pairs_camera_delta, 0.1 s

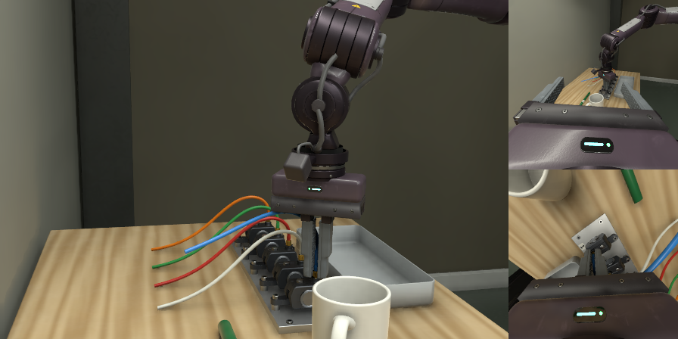R 79 124 772, -1 98 18, -95 -7 30, 7. L 237 -60 406, -60 -9 79, 79 6 61, 110. Base. Camera 333, 1 -98 -19

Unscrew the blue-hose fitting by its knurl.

R: position x=+0 y=+0 z=+0 rotation rx=+0.7 ry=-26.3 rz=-5.0 grip=-6 | L: position x=+0 y=+0 z=+0 rotation rx=+0.0 ry=+0.0 rz=+0.1 | base forward=+0 left=+0 turn_left=+0.0
